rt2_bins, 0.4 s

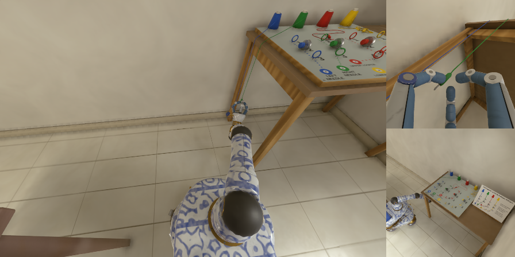R 729 -286 400, 74 -32 59, -61 -69 40, 22, tips 0 -19 132, 16 10 133, -16 10 133. Base. Head -7 51. Camera 15 142 1045, 62 -7 -78, -11 -99 0

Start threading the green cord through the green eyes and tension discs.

0 132 127 131 128 128 128 216 128 128 128 128 128 128 128 128 128 128 128 128 128 128
